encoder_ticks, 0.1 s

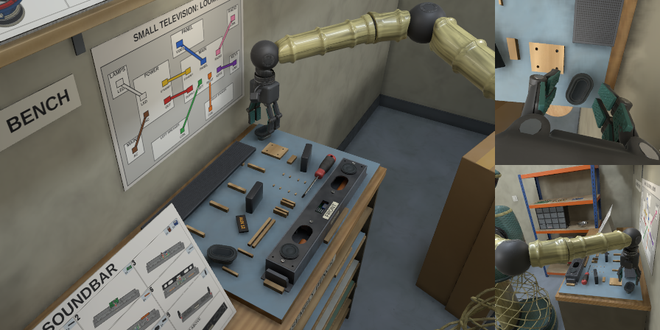R joints 111 58 61 84 103 81 -35, 811 -497 89, 0 2 -100, 84 -54 -1, 69. Torso joints 570. Base. Camera 631 727 897, 15 -77 -62, -98 -18 -1
3316,2708,2740,3004,3224,2964,1649,69,570,0,0,2048

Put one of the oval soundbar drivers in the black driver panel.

3314,2707,2737,2986,3221,2966,1634,70,570,0,0,2048
